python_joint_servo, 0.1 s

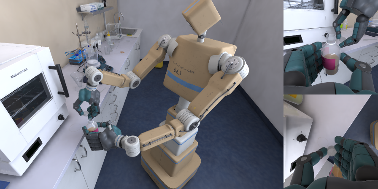R joints 45 13 80 6 -106 -154, 682 -256 97, 30 -11 -95, -90 29 -32, 21, tips 0 -24 179, 43 23 183, 14 23 183, -14 23 183, -43 23 183. L joints 40 -2 51 80 -56 5, 696 -113 74, 37 -91 -18, -93 -37 0, 55, tips 0 42 180, 43 -39 183, 14 -39 183, -14 -39 183, -43 -39 183. Torso joints 579. Camera 846 474 726, -52 -63 -58, -79 62 4
right.servo_j([0.791, 0.219, 1.394, 0.105, -1.855, -2.688])
right.gripper.move(0.021)
right.move_thumb(0.000, -0.024, 0.179)
right.move_index(0.043, 0.023, 0.183)
right.move_middle(0.014, 0.023, 0.183)
right.move_ring(-0.014, 0.023, 0.183)
right.move_little(-0.043, 0.023, 0.183)
left.servo_j([0.701, -0.038, 0.893, 1.402, -0.980, 0.091])
left.gripper.move(0.055)
left.move_thumb(0.000, 0.042, 0.180)
left.move_index(0.043, -0.039, 0.183)
left.move_middle(0.014, -0.039, 0.183)
left.move_ring(-0.014, -0.039, 0.183)
left.move_little(-0.043, -0.039, 0.183)
torso.move(0.579)

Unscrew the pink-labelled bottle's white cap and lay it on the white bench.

right.servo_j([0.715, 0.297, 1.428, 0.206, -1.855, -2.635])
right.gripper.move(0.006)
right.move_thumb(0.000, -0.001, 0.170)
right.move_index(0.043, 0.012, 0.180)
right.move_middle(0.014, 0.009, 0.178)
right.move_ring(-0.014, 0.010, 0.179)
right.move_little(-0.043, 0.012, 0.180)
left.servo_j([0.701, -0.038, 0.893, 1.401, -0.978, 0.092])
left.gripper.move(0.040)
left.move_thumb(0.000, 0.013, 0.172)
left.move_index(0.043, -0.027, 0.181)
left.move_middle(0.014, -0.025, 0.180)
left.move_ring(-0.014, -0.025, 0.180)
left.move_little(-0.043, -0.025, 0.180)
